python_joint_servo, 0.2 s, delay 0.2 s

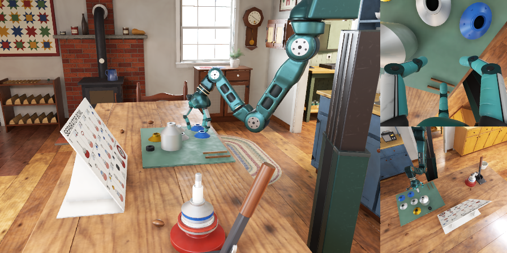R joints 21 20 119 22 -104 158, 473 -104 100, -1 1 -100, -97 -23 1, 76, tips 0 -46 152, 40 23 152, -40 23 152. Torso joints 780. Base. Camera 299 1207 525, 16 -94 -31, -99 -17 0
arm.servo_j([0.359, 0.353, 2.070, 0.382, -1.812, 2.760])
arm.gripper.move(0.076)
arm.move_thumb(0.000, -0.046, 0.152)
arm.move_index(0.040, 0.023, 0.152)
arm.move_middle(-0.040, 0.023, 0.152)
torso.move(0.780)
base.move(0.000, 0.000, 0.000)

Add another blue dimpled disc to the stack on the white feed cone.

arm.servo_j([0.552, 0.395, 1.900, 0.357, -1.677, 2.713])
arm.gripper.move(0.075)
